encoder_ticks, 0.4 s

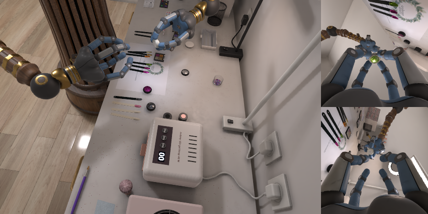R joints 67 40 -95 81 134 -69 -72, 616 -91 919, 0 100 0, 48 0 88, 50, tips 0 -35 179, 35 0 179, 0 35 179, -35 0 179. L joints 65 47 -100 88 128 -58 -105, 624 64 901, 1 -97 -22, 20 22 -96, 31, tips 0 25 179, 25 0 178, 0 -26 178, -27 0 178. Torso joints 390. Camera 1131 -360 1442, -40 38 -84, 61 79 7
2816,2508,965,2974,3577,1258,1226,50,0,-35,179,35,0,179,0,35,179,-35,0,179,2785,2588,906,3045,3503,1391,857,31,0,25,179,25,0,178,0,-26,178,-27,0,178,390

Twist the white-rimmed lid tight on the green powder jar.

2820,2510,964,2975,3579,1253,1227,49,0,-35,179,35,0,179,0,35,179,-35,0,179,2782,2719,831,3135,3427,1483,1076,16,0,20,176,20,0,176,-1,-19,175,-20,0,175,389
